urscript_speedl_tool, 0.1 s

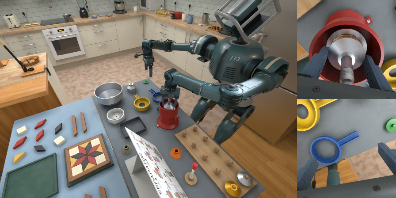R -21 567 1013, -1 100 0, -29 0 96, 110. L 106 620 691, 0 100 1, -96 -1 29, 64. Base. Camera 779, -2 64 77, 100 4 0

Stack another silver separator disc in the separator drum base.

speedl(in_tool([0.000, 0.000, 0.000, 0.00, 0.00, 0.00]), a=5) # right
rq_move(0) # right
speedl(in_tool([0.004, -0.001, 0.003, 0.00, 0.00, 0.00]), a=5) # left
rq_move(74) # left
set_base([0.000, 0.000, 0.00])
